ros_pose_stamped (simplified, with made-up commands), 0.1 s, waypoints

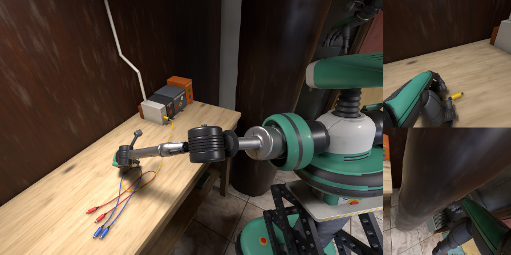R 422 -188 398, 0 0 -100, 100 0 0, 96, tips 15 -12 123, 21 106 124, 4 106 125, -13 107 122, -28 104 102. L 298 778 24, 36 -24 -90, -57 -82 0, 15, tips 17 -26 107, 17 -68 107, 6 -43 74, -10 -40 66, -21 -39 60. Base. Camera -368 562 678, 79 -9 -61, -16 -99 -6
right_pose: {position: {x: 0.4218, y: -0.1883, z: 0.3976}, orientation: {x: -0.707, y: -0.707, z: 0.000, w: 0.000}}
right_gripper: {position: 0.0960}
right_thumb: {thumb_x: 0.0149, thumb_y: -0.0120, thumb_z: 0.1231}
right_index: {index_x: 0.0211, index_y: 0.1056, index_z: 0.1242}
right_middle: {middle_x: 0.0039, middle_y: 0.1063, middle_z: 0.1253}
right_ring: {ring_x: -0.0125, ring_y: 0.1067, ring_z: 0.1216}
right_little: {little_x: -0.0281, little_y: 0.1044, little_z: 0.1022}
left_pose: {position: {x: 0.2981, y: 0.7784, z: 0.0242}, orientation: {x: 0.931, y: -0.292, z: 0.212, w: 0.064}}
left_gripper: {position: 0.0145}
left_thumb: {thumb_x: 0.0174, thumb_y: -0.0262, thumb_z: 0.1065}
left_index: {index_x: 0.0173, index_y: -0.0680, index_z: 0.1075}
left_middle: {middle_x: 0.0063, middle_y: -0.0435, middle_z: 0.0739}
left_ring: {ring_x: -0.0098, ring_y: -0.0400, ring_z: 0.0660}
left_little: {little_x: -0.0213, little_y: -0.0389, little_z: 0.0598}
base: {forward: 0.0000, left: 0.0000, turn_left: 0.000}

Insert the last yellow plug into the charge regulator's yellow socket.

right_pose: {position: {x: 0.4219, y: -0.1885, z: 0.3975}, orientation: {x: -0.707, y: -0.707, z: 0.000, w: 0.000}}
left_pose: {position: {x: 0.3037, y: 0.7754, z: 0.0228}, orientation: {x: 0.931, y: -0.292, z: 0.211, w: 0.064}}
left_gripper: {position: 0.0139}
left_thumb: {thumb_x: 0.0170, thumb_y: -0.0263, thumb_z: 0.1072}
left_index: {index_x: 0.0173, index_y: -0.0679, index_z: 0.1082}
left_middle: {middle_x: 0.0063, middle_y: -0.0442, middle_z: 0.0732}
left_ring: {ring_x: -0.0099, ring_y: -0.0402, ring_z: 0.0656}
left_little: {little_x: -0.0210, little_y: -0.0389, little_z: 0.0598}
base: {forward: 0.0006, left: -0.0005, turn_left: 0.000}
